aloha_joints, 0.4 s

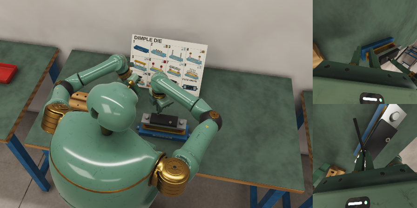R joints 83 9 -85 88 115 -114 -35, 442 17 162, 0 1 -100, -48 -88 -1, 5. L joints 54 40 -49 91 114 -100 -112, 496 173 134, 0 -50 -87, 0 -87 50, 24. Torso joints 391. Base. Camera -340 -391 1352, 54 29 -79, 48 -88 0
[0.942, 0.705, -0.847, 1.594, 1.998, -1.742, -1.952, 0.22, 1.446, 0.154, -1.475, 1.541, 2.015, -1.983, -0.615, 0.05, 0.391, 0.000, 0.000, 0.000]

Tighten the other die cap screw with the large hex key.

[0.944, 0.705, -0.846, 1.593, 2.000, -1.743, -1.952, 0.22, 1.535, 0.162, -1.595, 1.553, 2.044, -1.849, 0.219, 0.00, 0.390, 0.000, 0.000, 0.000]
